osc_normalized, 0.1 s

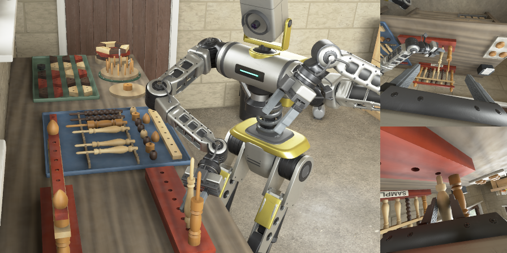R 515 139 108, 82 27 -50, -31 95 0, 28. L 367 274 395, 41 -34 -85, 64 77 0, 110. Base. Camera 1392 913 918, -67 -61 -43, -69 72 6

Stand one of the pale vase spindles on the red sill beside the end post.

[0.001, -0.002, -0.019, -0.006, -0.003, 0.001, 0.67, 0.000, 0.000, 0.000, 0.000, 0.000, 0.000, -1.00, 0.000, 0.000, 0.000]
